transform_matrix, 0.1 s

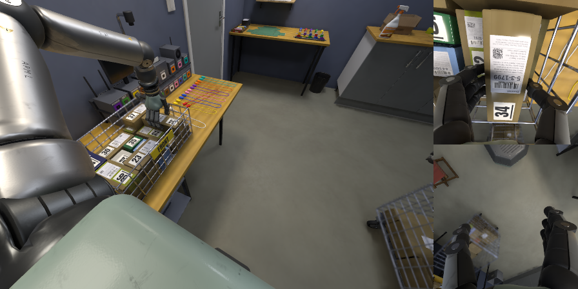R 438 -304 395, 0 0 -100, 48 88 0, 126, tips 0 -75 145, 23 74 147, 0 74 147, -23 74 147. L 506 548 130, 2 1 -100, 99 12 2, 63, tips 0 41 145, 23 -39 147, 0 -39 146, -23 -39 146. Base. Head 29 49. Camera 123 39 615, 58 32 -75, 48 -88 0
right matrix: -0.877 0.480 -0.004 0.438 0.480 0.877 0.002 -0.304 0.004 0.000 -1.000 0.395; gripper: 0.126; thumb: 0.000 -0.075 0.145; index: 0.023 0.074 0.147; middle: 0.000 0.074 0.147; ring: -0.023 0.074 0.147
left matrix: -0.116 0.993 0.016 0.506 0.993 0.116 0.009 0.548 0.008 0.017 -1.000 0.130; gripper: 0.063; thumb: 0.000 0.041 0.145; index: 0.023 -0.039 0.147; middle: 0.000 -0.039 0.146; ring: -0.023 -0.039 0.146
base: 0.000 0.000 0.000
head: 0.500 0.849

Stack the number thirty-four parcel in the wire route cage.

right matrix: -0.877 0.480 -0.003 0.438 0.480 0.877 0.003 -0.304 0.004 0.001 -1.000 0.395
left matrix: -0.117 0.993 0.016 0.506 0.993 0.116 0.010 0.548 0.008 0.017 -1.000 0.130; gripper: 0.049; thumb: 0.000 0.037 0.145; index: 0.023 -0.037 0.147; middle: 0.000 -0.037 0.146; ring: -0.023 -0.037 0.146
